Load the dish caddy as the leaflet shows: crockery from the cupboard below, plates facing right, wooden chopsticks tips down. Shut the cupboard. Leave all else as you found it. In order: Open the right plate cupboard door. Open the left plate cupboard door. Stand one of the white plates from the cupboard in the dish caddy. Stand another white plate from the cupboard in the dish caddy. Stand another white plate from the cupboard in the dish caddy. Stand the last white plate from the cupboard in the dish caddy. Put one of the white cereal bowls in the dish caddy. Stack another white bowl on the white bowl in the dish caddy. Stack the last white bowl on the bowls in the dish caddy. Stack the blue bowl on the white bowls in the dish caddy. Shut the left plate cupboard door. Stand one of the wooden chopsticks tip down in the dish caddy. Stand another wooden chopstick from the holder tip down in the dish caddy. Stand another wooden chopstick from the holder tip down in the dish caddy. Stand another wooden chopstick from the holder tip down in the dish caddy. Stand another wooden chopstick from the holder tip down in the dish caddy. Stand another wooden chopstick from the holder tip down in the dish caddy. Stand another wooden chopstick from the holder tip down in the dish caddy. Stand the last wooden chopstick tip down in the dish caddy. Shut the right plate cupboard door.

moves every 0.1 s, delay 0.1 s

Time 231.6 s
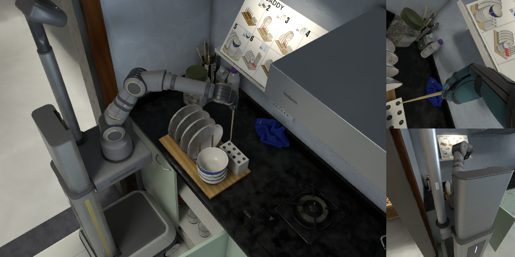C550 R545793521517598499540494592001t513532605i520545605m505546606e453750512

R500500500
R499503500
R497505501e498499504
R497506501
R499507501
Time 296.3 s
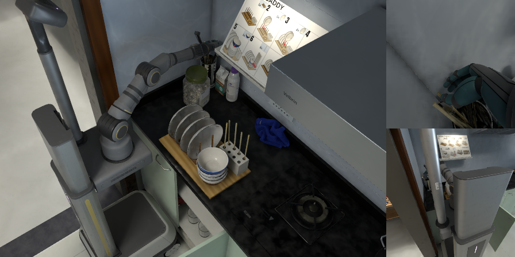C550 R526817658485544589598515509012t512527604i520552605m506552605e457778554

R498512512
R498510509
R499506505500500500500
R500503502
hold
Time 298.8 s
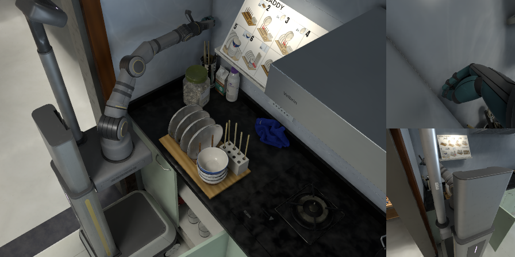C550 R522780659506526596600504493000t513534604i520545605m505542605e441771557

R478451462507505497500
R474454459507505498500
R475458460506505498500
R483471471505504499500
R492485484
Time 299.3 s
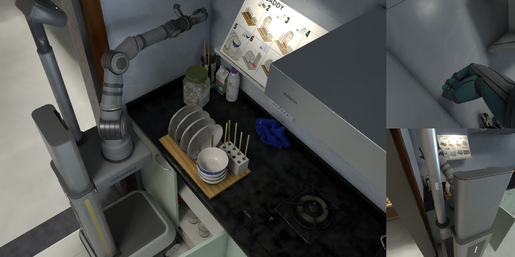C550 R512760643514516598599502486000t513534604i520545605m505542605e427754545

hold
hold
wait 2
Rt499497501i500506502m500497497
Rt499484503i501521503m499491487
Rt499473503i497533502m499490472
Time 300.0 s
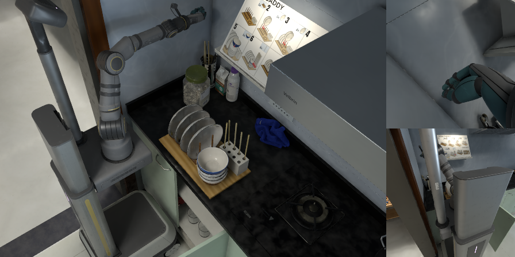C550 R511758641515514598599502484000t513534604i520546606m505542605e424752542

Rt501466500i495530499m500495467
Rt501472497i495524496m501502474
Rt500480496i495514496
Rt500489497
Rm500502497
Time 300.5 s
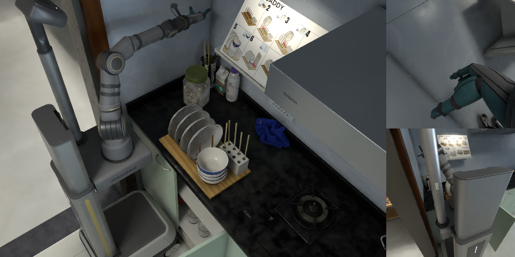C550 R511758641515514598599502484049t513498606i516584606m505534567e424752542

R502501500499500500500t500504501i499497501
R505510504497499502500t500511501i500491501
R508520508494498503500t500515501i500488501
R510528511492497505500i500488500
R510530512491496505500t500509500i500488500
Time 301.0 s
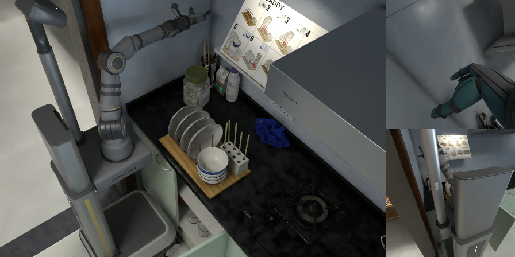C550 R512759642515516598599502485048t513498605i513582606m505536563e425753544

R509531513491496505500t500511500i500487500
R509532512491495504500t500512500i500488500
R508532512491495503500i500488500
R508532511492494503500t500508500i500488500
R508532511492494502500t500510500i500495500
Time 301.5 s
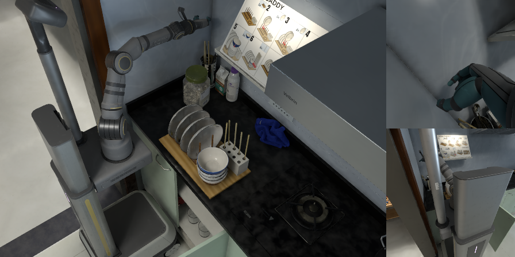C550 R515773647507529595599507490022t513515605i513563605m505537563e431758549

R508532510493494502500t500504500i500494500
R507533510493493501500t500505500
R506533510494493501500t500503499i500496499m500500499
R506533509494493500500t500504499i500496499m500500498
R506533509494493500500t500502500i499500500m501500500
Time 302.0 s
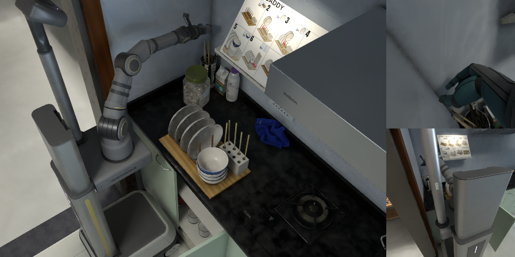C550 R518788652497541591600509499007t513524605i513552605m505537562e439763552

R506533509495493499500m500500501
R506533508495493498500i500502500
R506534508496494497500
R506532507496494497500
R504523504
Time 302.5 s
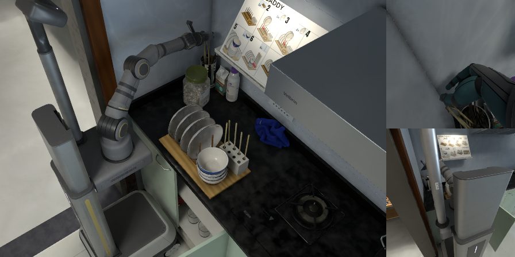C550 R520803656489548587599507508005t513526605i513552605m505537563e447770554

hold
R501502500
hold
hold
hold
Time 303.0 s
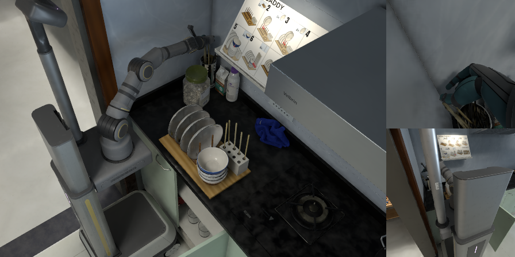C550 R521809658487550585599506511005t513526605i513552605m505537563e450773555

R499511503
R497522506499500499500
R497528508
R497524508
R498518506
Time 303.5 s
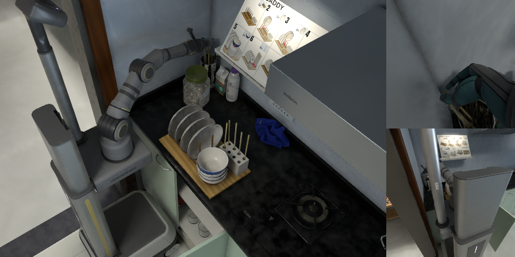C550 R520816660488551585599505511005t513526605i513552605m505537563e450776556

R499513504
hold
hold
hold
R500500499t500504500i500499501
Rt500506500i500497501
